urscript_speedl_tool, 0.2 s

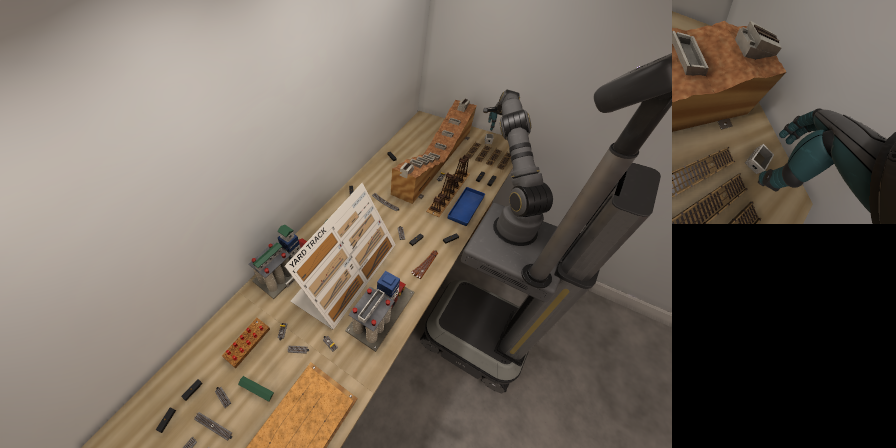R 665 971 1407, -2 100 -1, 23 1 97, 53, tips 13 6 105, 18 72 105, 3 72 105. Base. Camera 1091, -6 76 65, 100 8 0

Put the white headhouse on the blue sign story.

speedl(in_tool([-0.033, 0.075, 0.115, -0.02, -0.06, 0.11]), a=5)
rq_move(86)
set_thumb([0.000, 0.000, 0.000])
set_index([0.000, 0.000, 0.000])
set_middle([0.000, 0.000, 0.000])
set_base([0.000, 0.000, 0.00])
